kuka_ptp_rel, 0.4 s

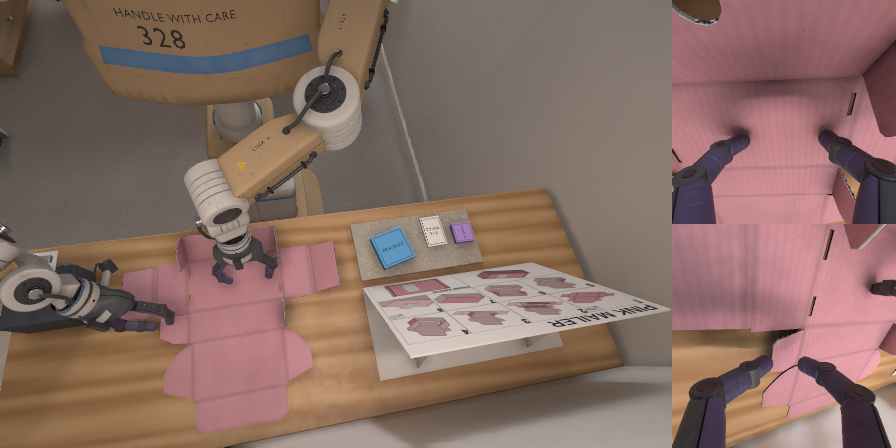R joints 85 32 -113 78 -37 7 46, 497 -181 44, 22 41 -88, -11 91 40, 24, tips 0 -19 145, 0 21 146. L joints 78 -15 -103 55 -71 -16 70, 422 -5 19, 21 -1 -98, 0 100 -1, 68, tips 0 42 146, 0 -42 147. Torso joints 563. Base. Camera 618 104 754, -37 13 -92, 16 98 7

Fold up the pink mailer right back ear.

R: PTP_REL {A1 -0.61, A2 -2.79, A3 -2.43, A4 -1.64, A5 2.74, A6 -0.20, A7 1.68}
R: GRIP(26.3)
L: PTP_REL {A1 0.18, A2 0.05, A3 0.15, A4 0.27, A5 -0.23, A6 -0.02, A7 0.20}
L: GRIP(80.9)
SET_torso({t1 -1.4})
